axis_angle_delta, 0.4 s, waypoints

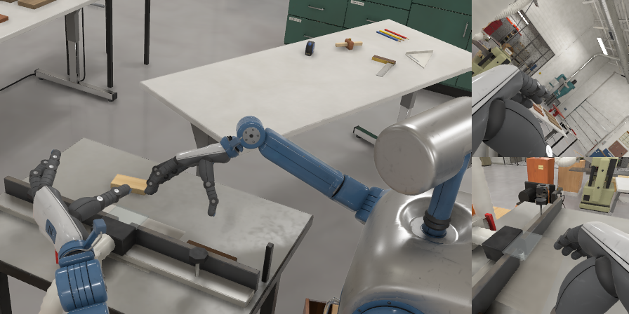R 697 -395 999, 5 55 -83, 100 0 6, 136, tips 21 -28 168, 30 161 169, 6 162 170, -18 163 164, -40 160 137. L 744 -10 1298, 5 -100 4, -97 -6 -22, 136, tips 21 15 175, 30 -148 177, 6 -149 178, -18 -150 173, -40 -147 146. Camera 116 974 2075, 26 -81 -52, -93 -35 9

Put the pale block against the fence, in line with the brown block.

right position: 12.3 -7.8 -0.7; rotation: 0.26 0.30 0.92 5.0; thumb: 0.0 0.0 0.0; index: 0.0 -0.1 0.1; middle: 0.0 -0.1 0.1; ring: 0.0 0.0 0.0; little: 0.0 0.0 0.0
left position: 0.0 0.0 0.0; rotation: -0.58 -0.74 -0.34 0.1
